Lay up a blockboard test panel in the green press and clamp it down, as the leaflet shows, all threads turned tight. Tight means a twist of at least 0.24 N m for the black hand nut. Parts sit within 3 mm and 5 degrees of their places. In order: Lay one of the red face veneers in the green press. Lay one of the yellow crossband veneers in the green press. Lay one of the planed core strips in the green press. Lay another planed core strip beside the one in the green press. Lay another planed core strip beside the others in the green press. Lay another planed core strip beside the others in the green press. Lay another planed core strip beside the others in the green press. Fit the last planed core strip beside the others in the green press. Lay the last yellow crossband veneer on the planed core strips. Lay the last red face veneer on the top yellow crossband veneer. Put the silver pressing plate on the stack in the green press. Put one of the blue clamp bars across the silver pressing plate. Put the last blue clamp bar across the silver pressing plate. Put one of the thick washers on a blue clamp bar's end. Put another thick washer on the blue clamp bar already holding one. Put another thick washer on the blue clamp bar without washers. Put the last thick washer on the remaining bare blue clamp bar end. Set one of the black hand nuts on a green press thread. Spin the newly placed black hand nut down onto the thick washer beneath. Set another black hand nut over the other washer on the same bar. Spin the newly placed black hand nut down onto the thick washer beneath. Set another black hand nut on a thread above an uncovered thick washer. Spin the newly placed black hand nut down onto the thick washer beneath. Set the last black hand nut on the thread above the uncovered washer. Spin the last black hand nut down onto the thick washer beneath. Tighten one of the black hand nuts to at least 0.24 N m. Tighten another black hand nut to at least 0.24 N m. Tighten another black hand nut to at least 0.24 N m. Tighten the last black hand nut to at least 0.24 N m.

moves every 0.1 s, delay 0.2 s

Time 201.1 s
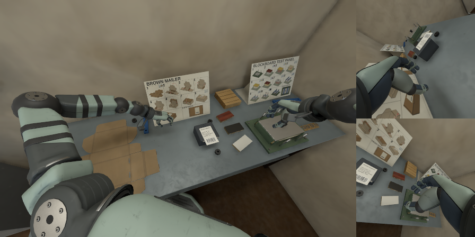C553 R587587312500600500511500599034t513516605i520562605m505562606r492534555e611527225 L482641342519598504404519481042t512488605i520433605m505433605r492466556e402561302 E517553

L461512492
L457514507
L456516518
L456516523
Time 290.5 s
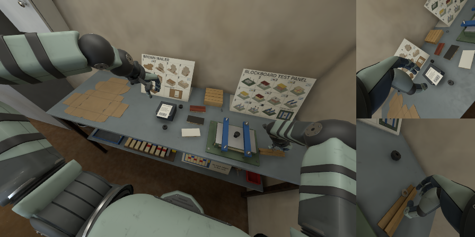C553 R643663317505600499600495497022t514515590i514563592m505536562r492534555e591561279 L474586348500600500455500411036t512485604i520437605m506437605r492466555e409524284 E517553

R505501500
hold
R500499499500500500500
hold
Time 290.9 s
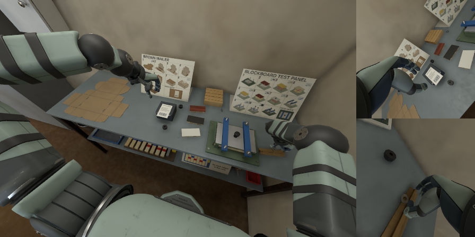C553 R646664318506600499599494489022t514515590i514563592m505536562r492534555e590569280 L474586348500600500455500411036t512485604i520437605m506437605r492466555e409524284 E517553

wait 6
R498507498501499501500
R497515497501498501500
R498516497
R499512498
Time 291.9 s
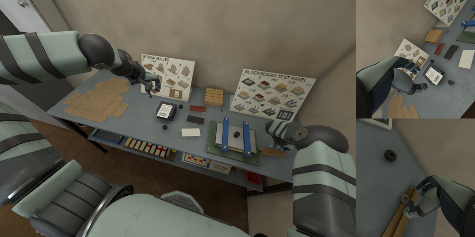C553 R646666318505600499599495490022t514515590i514563592m505536562r492534555e591569280 L474586348500600500455500411036t512485604i520437605m506437605r492466555e409524284 E517553

R499508499
R499505499
hold
hold
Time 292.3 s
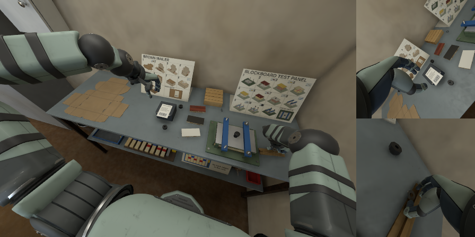C553 R646672318505600500599495491022t514515590i514563592m505536562r492534555e590574280 L474586348500600500455500411036t512485604i520437605m506437605r492466555e409524284 E517553

hold
hold
R500500499
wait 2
R500500499
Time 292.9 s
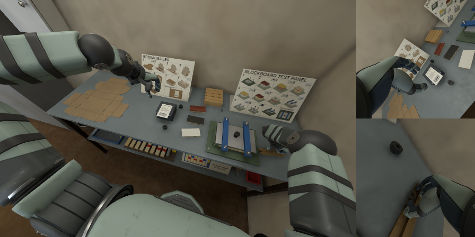C553 R646672318505600500599495491022t514515590i514563592m505536562r492534555e590575281 L474586348500600500455500411036t512485604i520437605m506437605r492466555e409524284 E517553

hold
R500500498
hold
hold
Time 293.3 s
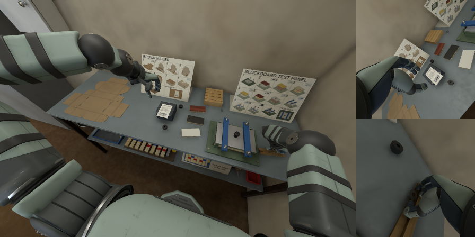C553 R646673318505600500599495491022t514515590i514563592m505536562r492534555e590576281 L474586348500600500455500411036t512485604i520437605m506437605r492466555e409524284 E517553

hold
Rt500503500i500496500
Rt500505500i500495500
Ri501495500
Ri501495500
Rt501502500i501495500
Ri500495500
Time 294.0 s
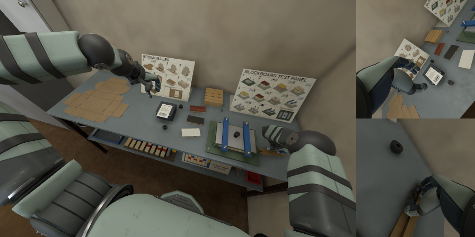C553 R646673317505600500599495491016t514519590i514559592m505536562r492534555e590576281 L474586348500600500455500411036t512485604i520437605m506437605r492466555e409524284 E517553

Rt500503500i500495500
Rt499500500i500499500
Rt500502499i501498498m500500499r500500499
Rt500503499i501497498m500500497r500500497
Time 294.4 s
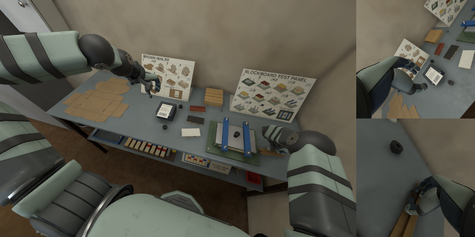C553 R646673318505600500599495491012t514521590i515554592m506536562r492534555e590575281 L474586348500600500455500411036t512485604i520437605m506437605r492466555e409524284 E517553

hold
Rt500503499i500495498m500500497
R500500499m500500497r500500498
Rr500500498
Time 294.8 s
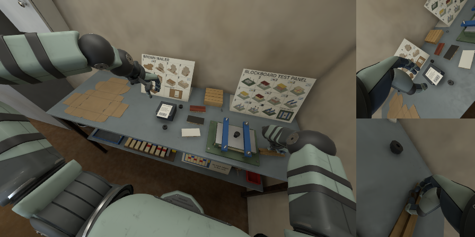C553 R646673318505600500599495491011t514522590i515554592m506537560r492534553e590575281 L474586348500600500455500411036t512485604i520437605m506437605r492466555e409524284 E517553

hold
R500499499m500500498r500500498
R500496499
R500492499
R500491498m500501498r500501499
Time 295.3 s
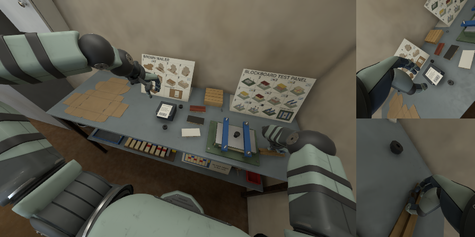C553 R646673318505600500599495491011t514522591i514554592m506537557r492534550e590575281 L474586348500600500455500411036t512485604i520437605m506437605r492466555e409524285 E517553

R500493498
hold
R499498498
hold
